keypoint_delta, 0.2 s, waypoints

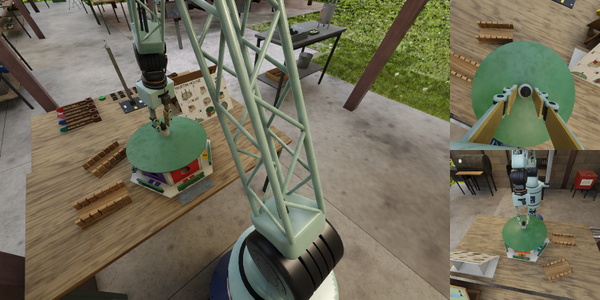R -306 551 662, -17 98 13, 59 -1 81, 46. Base. Camera 848, 0 74 67, 100 0 0

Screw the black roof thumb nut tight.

R495499511524504473492504491 B500500500
